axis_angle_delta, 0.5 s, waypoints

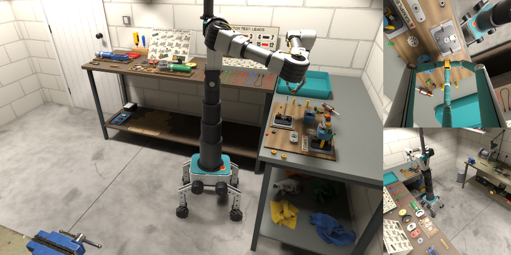R 473 -75 1037, -3 0 -100, -36 93 1, 15, tips 0 -15 199, 12 8 199, -10 6 198. Base. Camera 22 -1445 1658, -9 83 -54, 100 9 -2

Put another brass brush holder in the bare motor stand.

position: -0.9 -4.8 -1.0; rotation: -0.04 0.07 -1.00 54.6; gripper: 0.1; thumb: 0.0 1.0 -0.3; index: -1.3 -1.1 -0.5; middle: 0.9 -0.5 -0.3
base: 0.0 0.1 0.0
